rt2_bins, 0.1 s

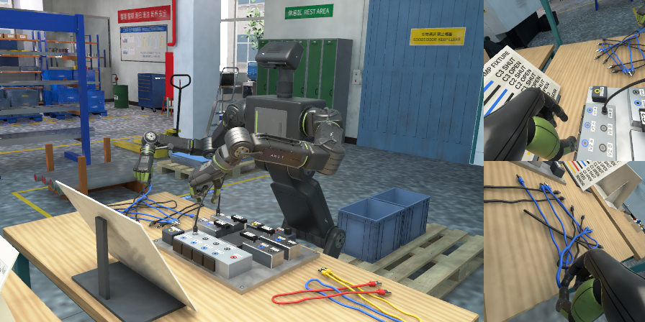R 319 -518 45, 0 0 -100, 75 67 0, 0, tips 17 38 107, 19 52 109, 7 44 67, -10 40 60, -21 40 54. L 578 190 219, -24 -17 -96, -58 82 0, 15, tips 15 -26 124, 15 -68 125, 6 -43 74, -10 -40 66, -21 -39 60. Base. Camera 1358 1113 612, -69 -69 -23, -71 70 3

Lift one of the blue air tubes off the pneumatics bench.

0 128 128 128 128 128 128 254 128 128 128 128 128 128 128 128 127 128 128 128 128 129 127 128 128 128 128 128 128 216 128 128 128 128 128 128 128 128 128 128 128 128 128 128 128 128 128 128
